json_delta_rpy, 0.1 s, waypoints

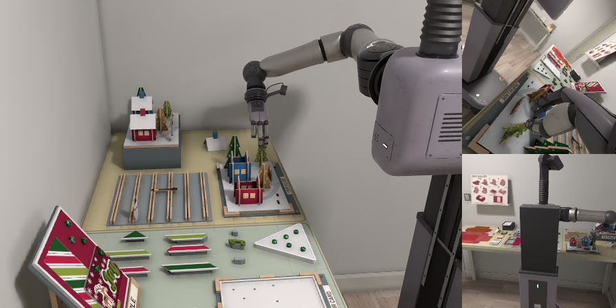R 276 -410 96, -5 5 -100, 10 99 5, 14, tips 13 26 105, 19 52 106, 5 53 105, -9 34 55. Base. Camera 488 745 614, -10 -90 -43, -99 10 1

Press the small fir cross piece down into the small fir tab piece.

{"arm": {"position": {"x": 0.1, "y": 0.4, "z": -6.6}, "rotation": {"roll": -0.3, "pitch": -0.5, "yaw": -0.1}, "thumb": {"thumb_x": -0.3, "thumb_y": -0.4, "thumb_z": 0.0}, "index": {"index_x": 0.0, "index_y": 0.8, "index_z": 0.0}, "middle": {"middle_x": 0.0, "middle_y": 0.1, "middle_z": 0.0}, "ring": {"ring_x": 0.0, "ring_y": 0.0, "ring_z": 0.1}}, "base": {"forward": 0.0, "left": 0.3, "turn_left": 0.0}}
